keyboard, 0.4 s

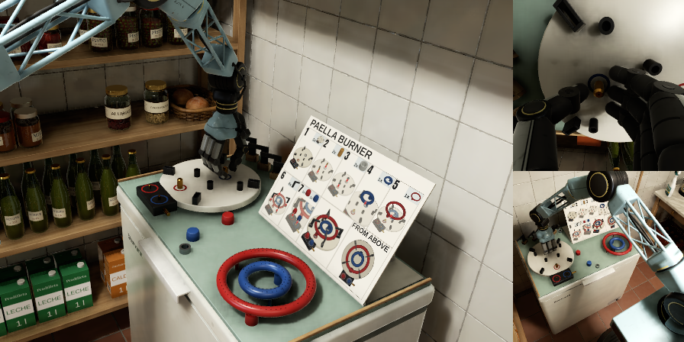R -55 696 1357, 0 100 0, -81 0 -58, 26, tips 0 -26 176, 30 23 178, 0 23 178, -30 23 178. Base. Camera 1623, 2 46 89, 100 -5 0

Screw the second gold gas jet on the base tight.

> a1 q1 x3 thumb 0 2 0 index 0 -2 0 middle 0 -3 0 ring 0 -3 0
